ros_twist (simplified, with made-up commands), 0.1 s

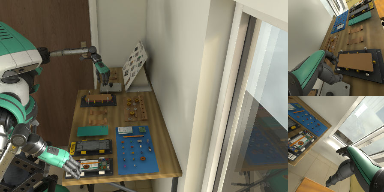R 322 -435 1029, 0 0 -100, 100 0 0, 96, tips 15 -12 123, 21 106 124, 4 106 125, -13 107 122, -28 104 102. L 461 447 962, 1 -1 -100, -58 81 -1, 41, tips 15 -18 125, 24 -74 126, 6 -74 125, -10 -40 66, -21 -39 60. Base. Camera 507 -1190 1761, 13 87 -48, 99 -13 3

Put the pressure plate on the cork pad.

right_twist: {linear: {x: 0.000, y: 0.000, z: 0.000}, angular: {x: 0.00, y: 0.00, z: 0.00}}
right_gripper: {position: 0.096}
right_thumb: {thumb_x: 0.000, thumb_y: 0.000, thumb_z: 0.000}
right_index: {index_x: 0.000, index_y: 0.000, index_z: 0.000}
right_middle: {middle_x: 0.000, middle_y: 0.000, middle_z: 0.000}
right_ring: {ring_x: 0.000, ring_y: 0.000, ring_z: 0.000}
right_little: {little_x: 0.000, little_y: 0.000, little_z: 0.000}
left_twist: {linear: {x: 0.043, y: 0.085, z: 0.003}, angular: {x: -0.01, y: -0.03, z: 0.71}}
left_gripper: {position: 0.036}
left_thumb: {thumb_x: 0.001, thumb_y: -0.020, thumb_z: -0.010}
left_index: {index_x: 0.000, index_y: 0.019, index_z: -0.005}
left_middle: {middle_x: 0.000, middle_y: 0.018, middle_z: -0.005}
left_ring: {ring_x: 0.001, ring_y: 0.000, ring_z: -0.017}
left_little: {little_x: -0.001, little_y: 0.000, little_z: -0.022}
cmd_vel: {linear: {x: 0.000, y: 0.000}, angular: {z: 0.00}}
